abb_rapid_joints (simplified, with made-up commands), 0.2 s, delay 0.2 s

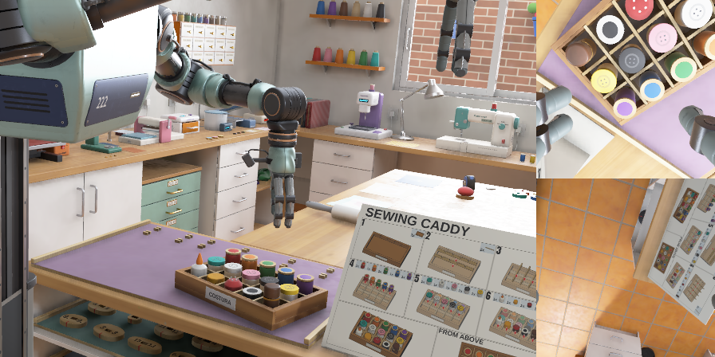R joints 106 -22 10 7 -115 -66, 625 3 1412, 0 0 -100, 0 100 0, 126, tips 0 -75 146, 12 74 147, -12 74 147. L joints -17 69 130 62 -88 -36, 346 371 1062, 3 -1 -100, -30 95 -2, 80, tips 0 49 146, 12 -47 147, -12 -48 147. Torso joints 882. Base. Camera 511 -1001 1436, -14 97 -21, 98 16 7
T_ROB_R: MoveAbsJ [106.4,-22.0,9.5,6.7,-114.6,-66.0], v10, fine, tool0;
T_ROB_R: g_MoveTo 126.1;
T_ROB_R: Set_thumb [0.0,-74.9,145.6];
T_ROB_R: Set_index [11.5,73.7,146.7];
T_ROB_R: Set_middle [-11.5,73.7,146.7];
T_ROB_L: MoveAbsJ [-17.0,69.2,129.7,62.4,-87.6,-35.7], v10, fine, tool0;
T_ROB_L: g_MoveTo 79.7;
T_ROB_L: Set_thumb [0.0,49.0,145.8];
T_ROB_L: Set_index [11.5,-47.5,147.0];
T_ROB_L: Set_middle [-11.5,-48.0,146.9];
Set_torso [881.7];
Set_base [0.0,0.0,0.0];

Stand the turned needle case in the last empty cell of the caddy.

Stop;
